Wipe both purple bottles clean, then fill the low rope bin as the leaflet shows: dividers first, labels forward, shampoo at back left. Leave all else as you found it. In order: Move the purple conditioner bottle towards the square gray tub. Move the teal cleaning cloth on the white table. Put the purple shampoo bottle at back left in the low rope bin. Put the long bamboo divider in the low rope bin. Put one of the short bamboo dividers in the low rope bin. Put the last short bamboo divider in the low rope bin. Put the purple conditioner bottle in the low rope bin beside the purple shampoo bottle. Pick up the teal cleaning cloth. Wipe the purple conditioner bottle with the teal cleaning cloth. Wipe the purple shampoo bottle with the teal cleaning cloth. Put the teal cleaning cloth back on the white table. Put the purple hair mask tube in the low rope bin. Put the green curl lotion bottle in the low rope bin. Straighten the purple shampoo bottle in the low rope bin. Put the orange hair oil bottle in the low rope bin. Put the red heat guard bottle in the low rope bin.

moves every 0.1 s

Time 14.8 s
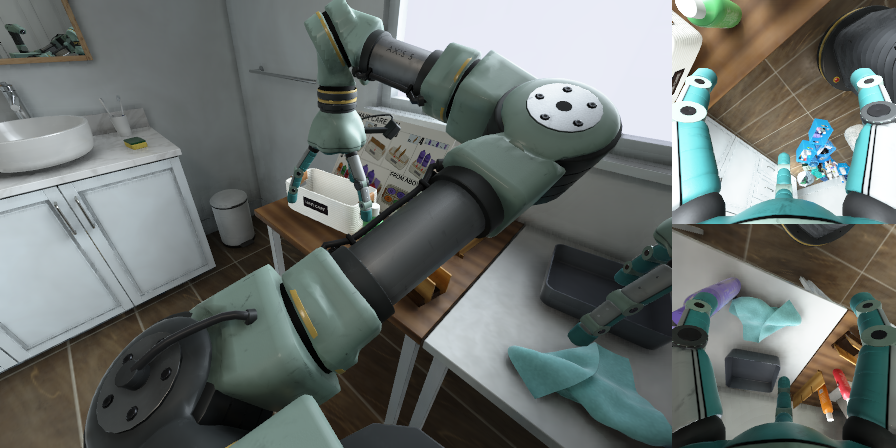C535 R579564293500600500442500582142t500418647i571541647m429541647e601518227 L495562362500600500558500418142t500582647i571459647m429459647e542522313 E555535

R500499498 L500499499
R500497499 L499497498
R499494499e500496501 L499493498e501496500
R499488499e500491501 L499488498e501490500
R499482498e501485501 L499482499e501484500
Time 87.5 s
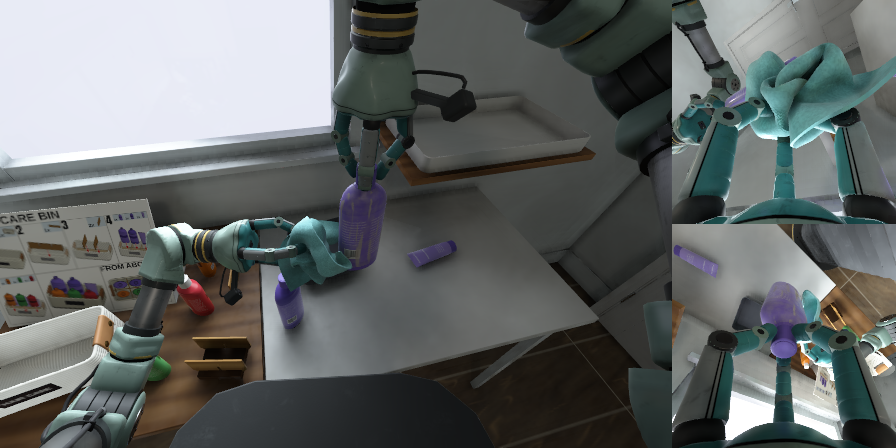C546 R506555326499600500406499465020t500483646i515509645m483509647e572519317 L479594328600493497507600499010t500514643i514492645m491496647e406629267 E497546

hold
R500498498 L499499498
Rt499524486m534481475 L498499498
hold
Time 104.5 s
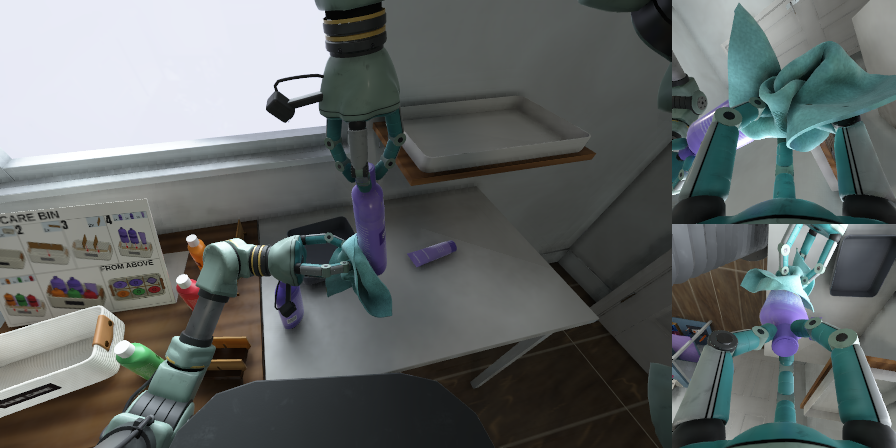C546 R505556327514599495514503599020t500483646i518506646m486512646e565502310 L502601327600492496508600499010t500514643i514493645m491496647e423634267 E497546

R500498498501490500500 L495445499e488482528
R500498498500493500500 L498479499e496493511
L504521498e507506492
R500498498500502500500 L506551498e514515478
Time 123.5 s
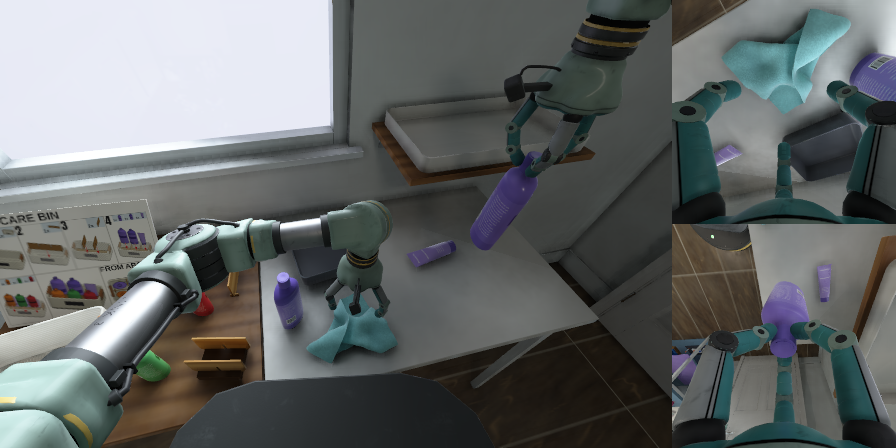C546 R571561341500600500536500593020t500483646i516507645m483510647e614515286 L507643330500600500406500465101t500558647i551471647m449471647e439588314 E497546

hold
L498498499
L497498499
hold
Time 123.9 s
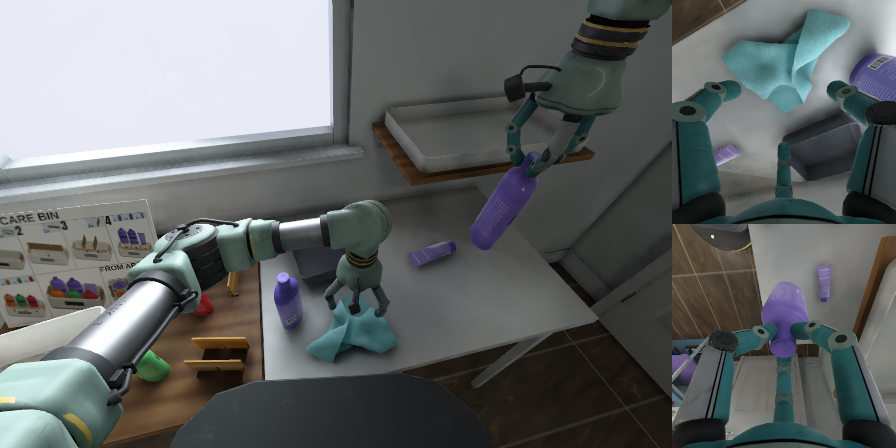C546 R571561341500600500536500593020t500483646i516507645m483510647e614515286 L507643330500600500406500465101t500558647i551471647m449471647e438588314 E497546

hold
hold
Ri468486476 L498478499501501500500t500499500i497502500m503502500e499489504
L496458500502501500500t500491500i490506500m510506500e497472510
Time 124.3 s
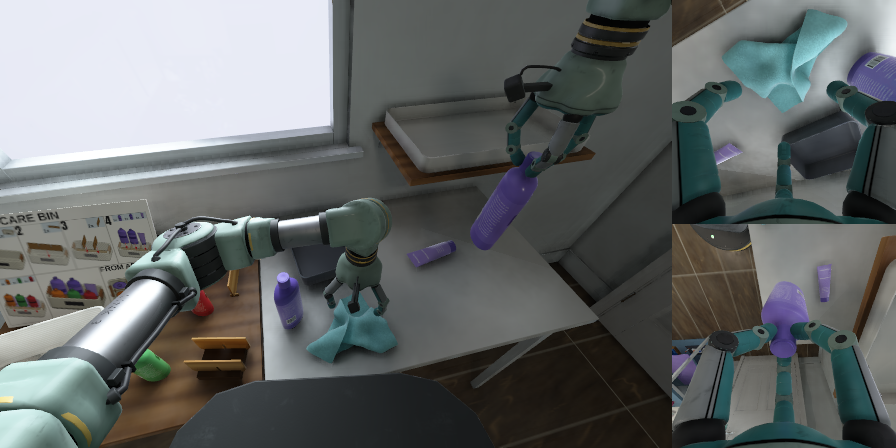C546 R571561341500600500536500593020t500483646i515508645m483510647e614515286 L506639330500600500406500466098t500558647i549472647m451472647e438587314 E497546

L491447503503502500500t500490500m510506500e494461513
L486451505503502501500t500491500i490506500m510506500e489461511
L479458508503502501500t500494500i490506500m510506500e484469507
L473464512503503501500t500492500i489506500m510506500
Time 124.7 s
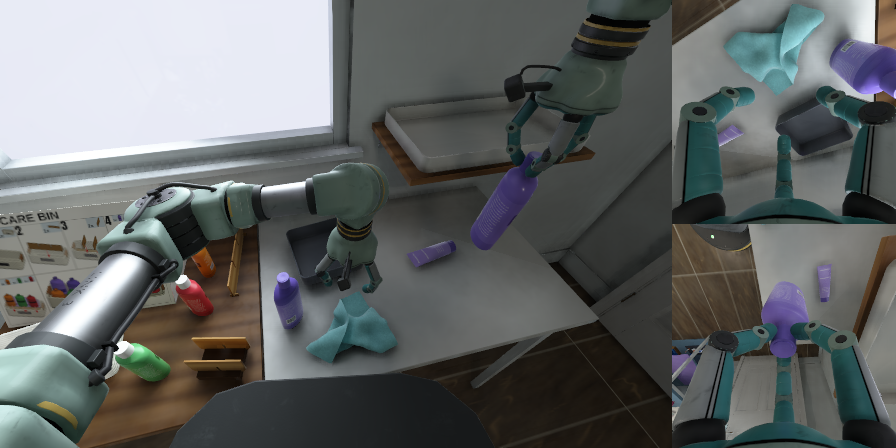C546 R571561341500600500536500593020t500483646i515508645m483510647e614515286 L501623333499600505405500468070t500546647i536479647m464479647e434573318 E497546

L467472515503503501500t500488500i489506500m511506500
L461479518503503501500t500488500i489506500m511506500
L455487522503503501500t500488500i489506500m511506500
L450492525504504501500t500487500i495503500m506504500e462504491
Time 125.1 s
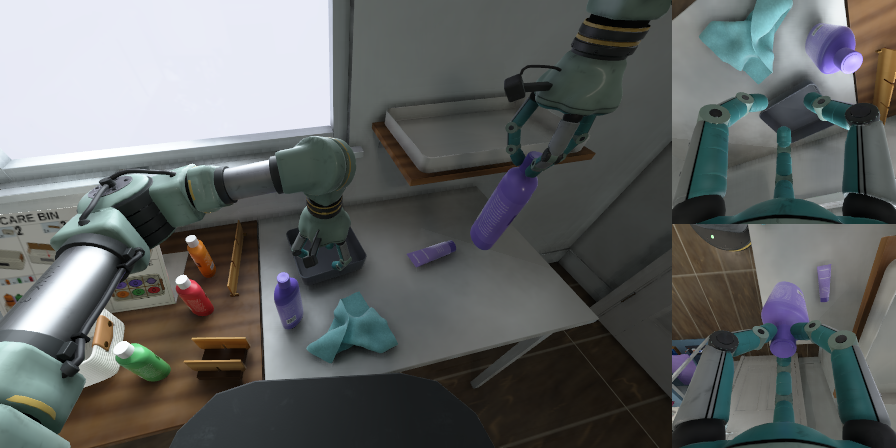C546 R571561341500600500536500593020t500483646i515508645m483510647e614515286 L487616340498600508404501472041t500531647i523486647m476486647e423567318 E497546

L446496527504504502500t500489500i495503500m505503500e463509489
L444498527505504502500t500494500i496502500m504502500
L444500527505503502500t500498499i495503498m505503498
L445500527505503501500t500493497i489506496m510506496
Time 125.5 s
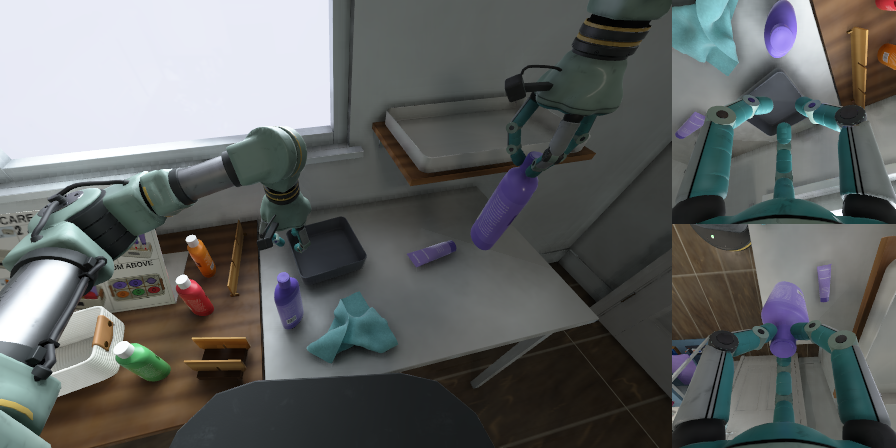C546 R572561341500600500536500593020t500483646i515508645m483510647e615515286 L468616351497599514403500476027t500522646i518489646m482490646e409570313 E497546

L446503527504503502500t500499500i499500500m501500500e472516484
L447506526504503502500i502499501m498498501
L449511525504503502500
L452516523504503501500
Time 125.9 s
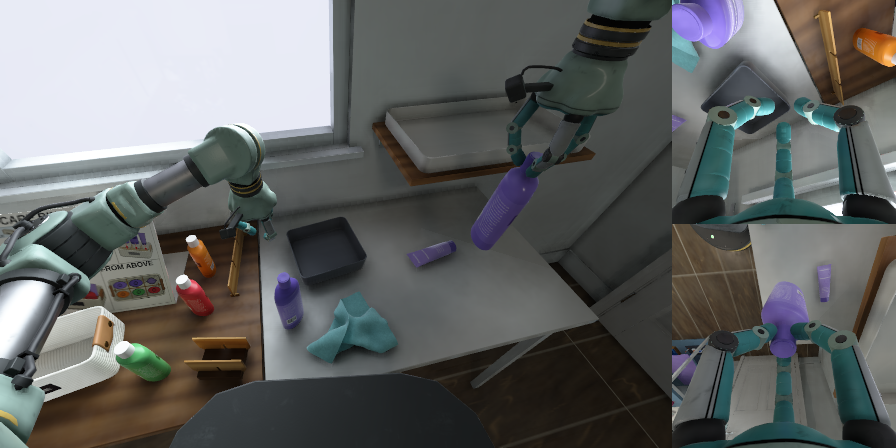C546 R572561341500600500536500593020t500483646i515508645m483510647e615515286 L449619361496598519402499480026t500521647i518490646m482489646e399576308 E497546

L454522522504503501500
L457527520504503501500
L460532519504502501500
L462537518504502501500
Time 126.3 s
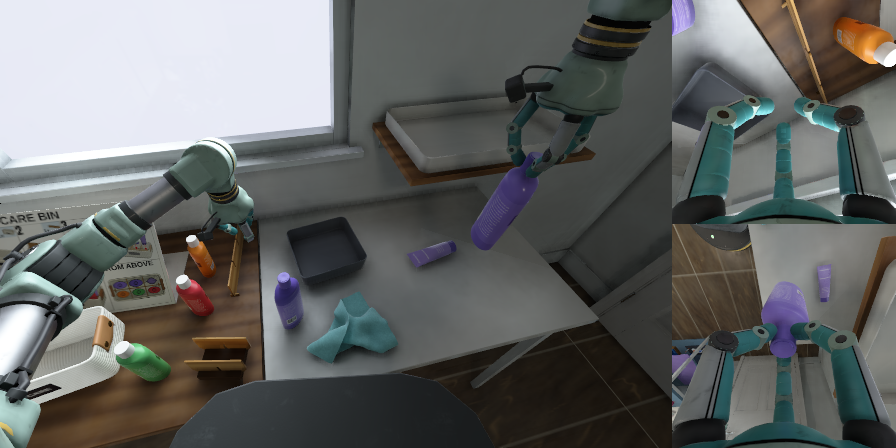C546 R572561341500600500536500593020t500483646i515508645m483510647e615515286 L434629369495597523401499483027t500522647i518489646m482489646e394584302 E497546

L465542517503502501500
Ri468487476m534479473 L467546516503502501500
L469549516503502501500
L471547514503502501500
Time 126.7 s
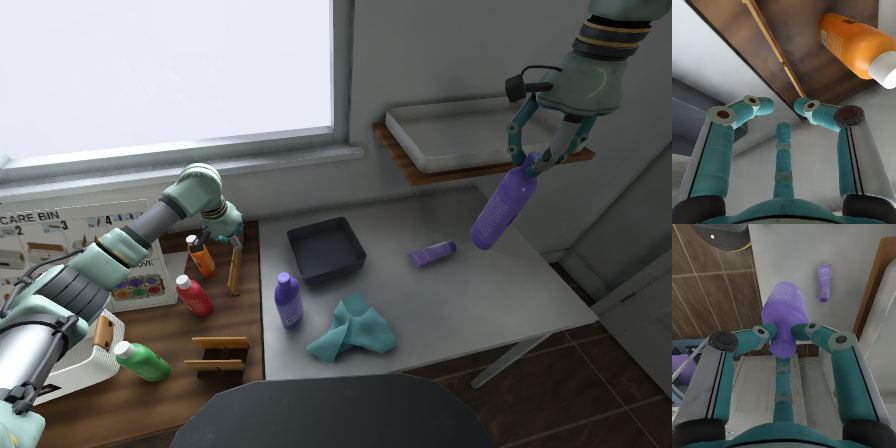C546 R572561341500600500536500593020t500483646i514509645m482509647e615515286 L422646375495597525401498486027t500522647i518489646m482489646e394593297 E497546

L480533509
hold
hold
hold
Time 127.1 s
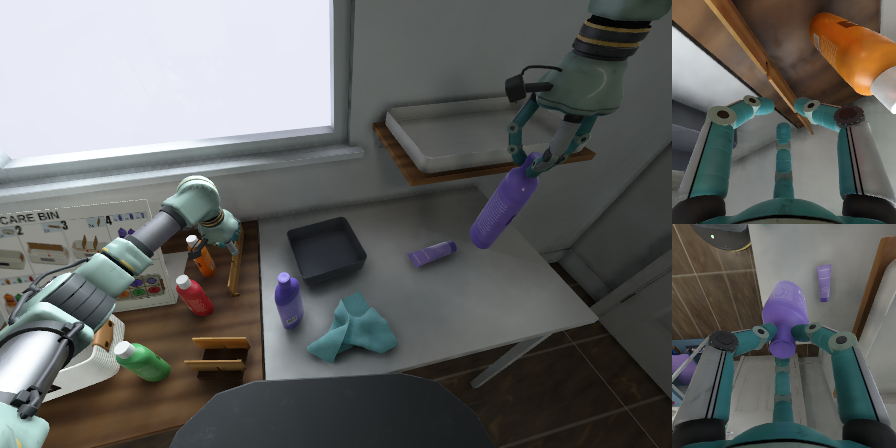C546 R572561341500600500536500593020t500483646i514509645m482508647e615515286 L418653377495596527401498487027t500522647i518489646m482489646e395596295 E497546

Ri470485477m536481472
hold
hold
L499509502
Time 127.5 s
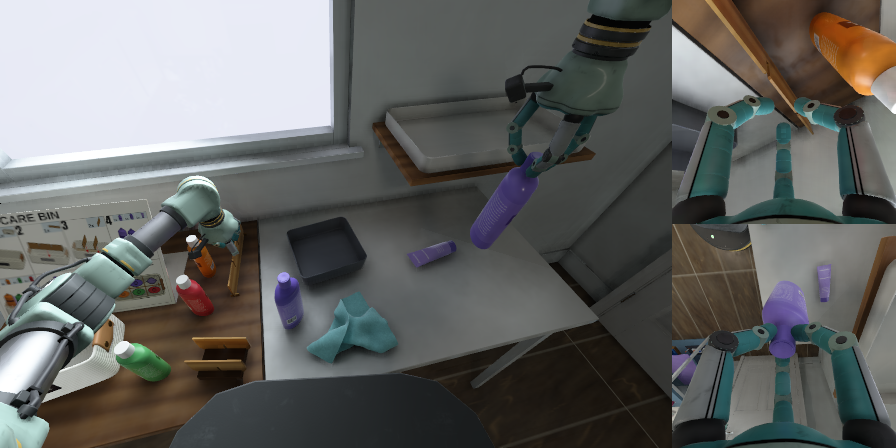C546 R572561341500600500536500593020t500483646i514509645m482508647e615515286 L418653377495596527401498487027t500522647i518489646m482489646e395596296 E497546

Ri470484477m536482472 L499518505501499501500
L499524506
L500523505
L499521505
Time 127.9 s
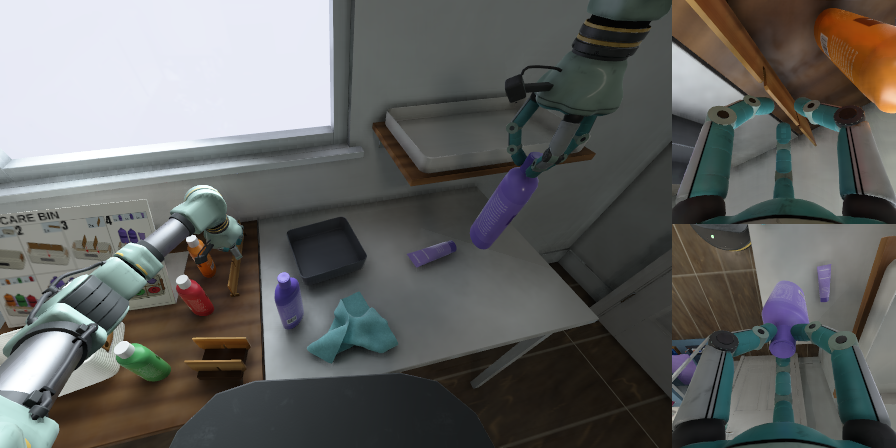C546 R572561341500600500536500593020t500483646i514509645m482509647e615515286 L418661380493596527401497486027t500522647i518489646m482489646e398599296 E497546

L498518504
L498511502
hold
L500500499
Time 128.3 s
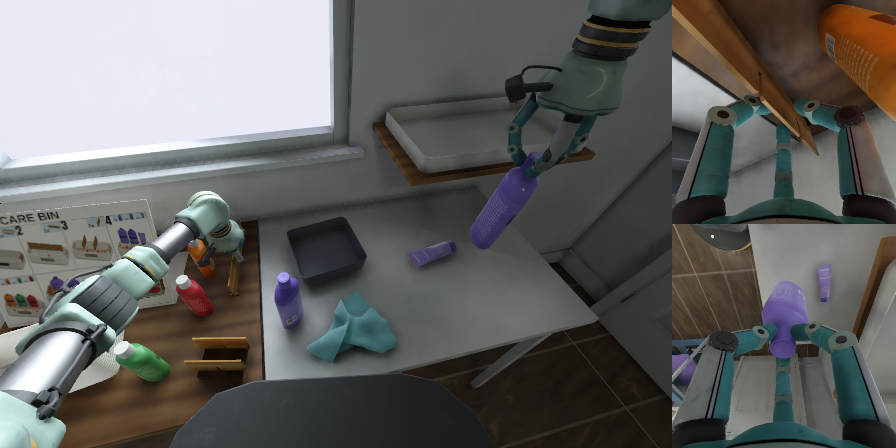C546 R572561341500600500536500593020t500483646i514509645m482509647e615515286 L418665381493596527401497486027t500522647i518489646m482489646e401600297 E497546

hold
Ri471484478m536482472
hold
hold
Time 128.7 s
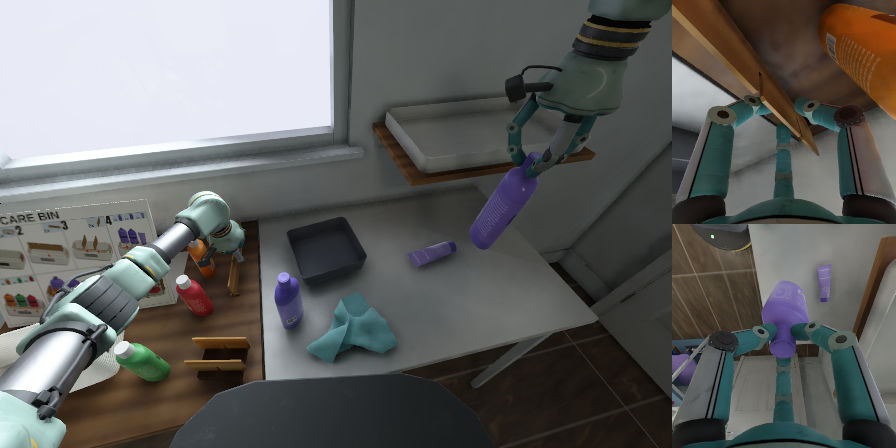C546 R572561341500600500536500593020t500483646i515508645m483509647e615515286 L418666381493596527401497486027t500522647i518489646m482489646e401600297 E497546

Lt500498500i498501500m501501500
Lt500495500i496502500m503502500
Lt500495500
Lt500495500i496502500m503502500
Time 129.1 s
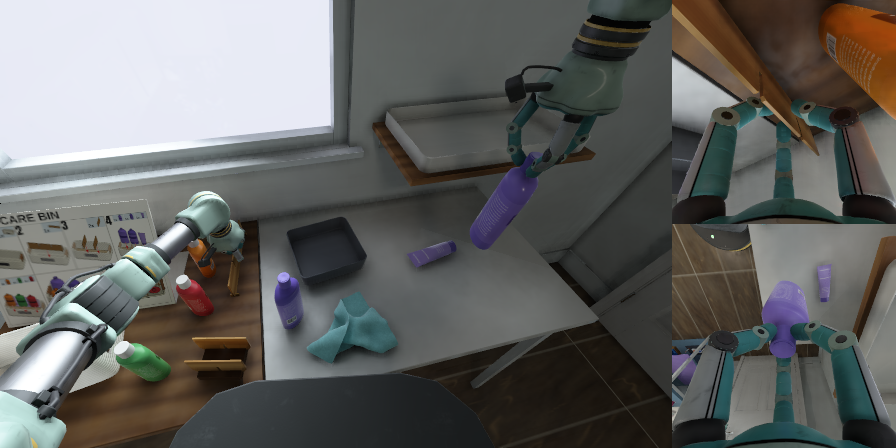C546 R572561341500600500536500593020t500483646i515508645m483510647e615515286 L418666381493596527401497486020t500517647i515491646m484490646e401600297 E497546

Lt500495500i496502500m503502500
Lt500495500i496502500m503502500
Lt500495500i496503500m503502500
Lt500495500i496503500m504502500
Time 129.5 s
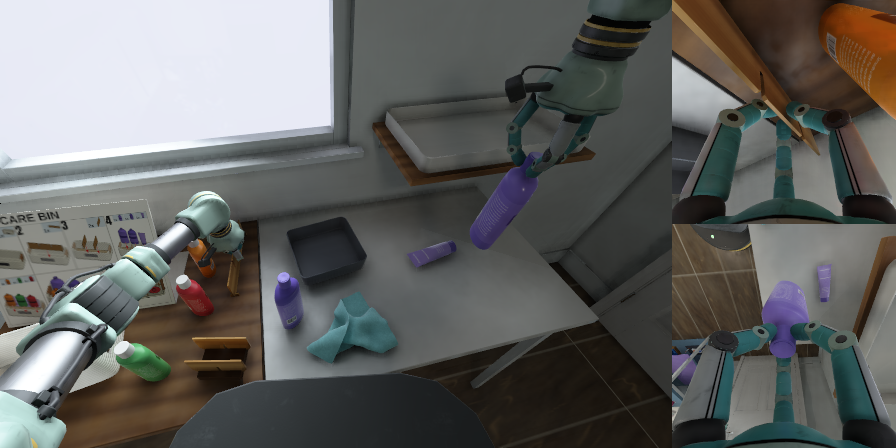C546 R572561341500600500536500593020t500483646i515508645m483510647e615515286 L418666381493596527401497486010t500511647i511493647m487492646e401600297 E497546

Lt500497500i496503500m504502500
Lt500500499i495503499m504503500
Lt500501499i494504499m499500500
Li494504499
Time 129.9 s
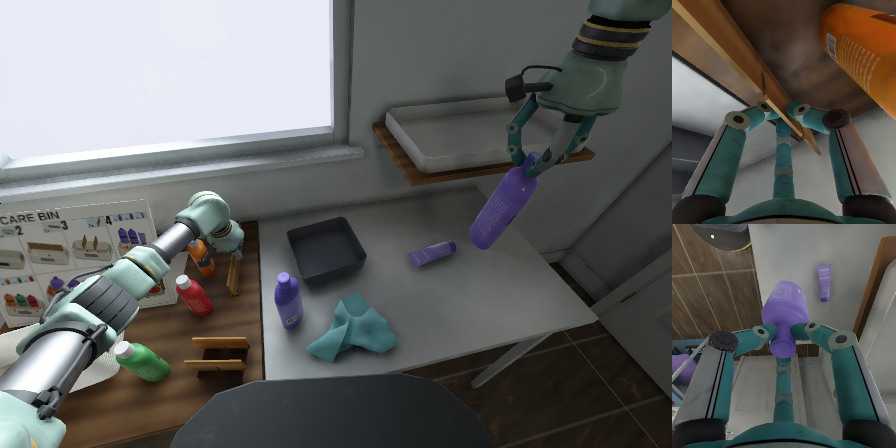C546 R572561341500600500536500593020t500483646i515508645m483510647e615515286 L418666381493596527401497486006t500512647i507495647m490494647e401600297 E497546

Lt500491496i491506494m509506495
Lt500481490i481513484m522513486
L500498498t500473483i473518473m530518475
L501491496
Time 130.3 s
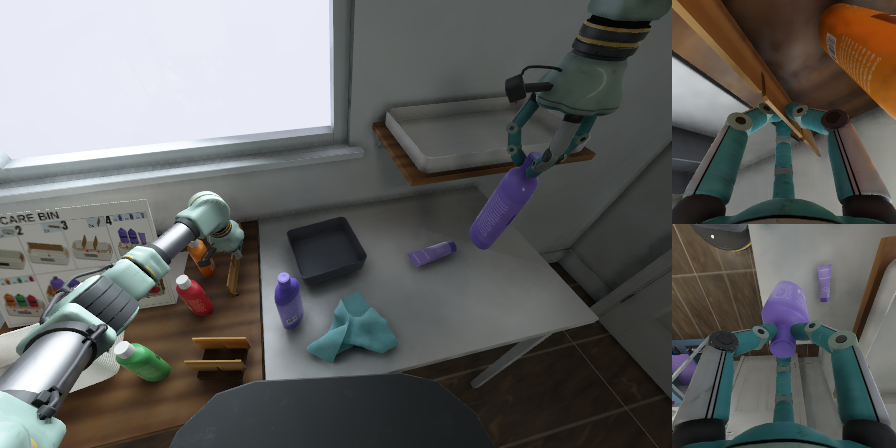C546 R572561341500600500536500593020t500483646i515508645m483510647e615515286 L418665381493596527401497486000t500510646i504496645m494496645e401600297 E497546

L501482493i473517474
L502469490
L501459488499500500500
L501465490
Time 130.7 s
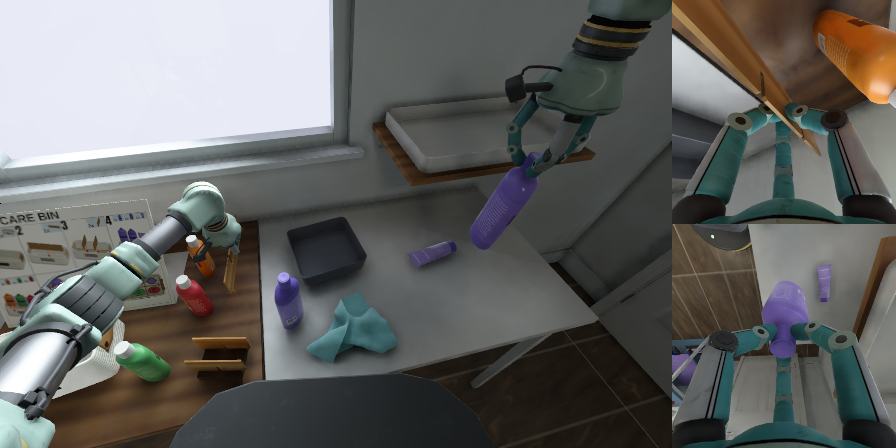C546 R572561341500600500536500593020t500483646i515508645m483510647e615515286 L419655378493596527401497486000t500509646i504496645m494495645e397598296 E497546

L500480494
hold
hold
hold
